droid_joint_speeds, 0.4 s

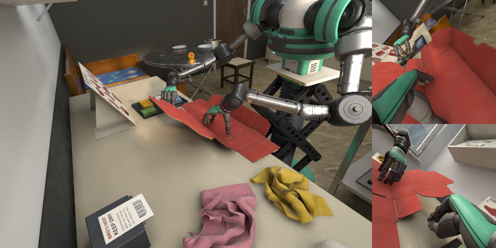R joints 43 28 -34 50 122 -62 -97, 591 -138 839, 23 59 -78, 27 73 63, 0, tips 14 39 124, 21 48 125, 4 50 124, -12 51 122, -28 53 110. L joints 21 33 -32 106 59 -68 -38, 425 79 815, 2 -2 -100, -32 95 -3, 96, tips 15 11 123, 21 -104 125, 4 -106 125, -13 -107 122, -28 -104 102. Torso joints 288. Base. Camera 717 743 1298, -18 -82 -54, -96 26 -8

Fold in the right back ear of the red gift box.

[-0.10, 0.04, -0.15, 0.28, 0.07, 0.16, 0.06, 1.00, 0.000, 0.000, 0.000, 0.000, 0.000, 0.000, 0.000, 0.000, 0.000, 0.000, 0.000, 0.000, 0.000, 0.000, 0.000, 0.00, 0.00, 0.00, 0.00, 0.00, 0.00, 0.00, 0.10, 0.000, 0.000, 0.000, 0.000, 0.000, 0.000, 0.000, 0.000, 0.000, 0.000, 0.000, 0.000, 0.000, 0.000, 0.000, 0.000, 0.000, 0.000, 0.000]
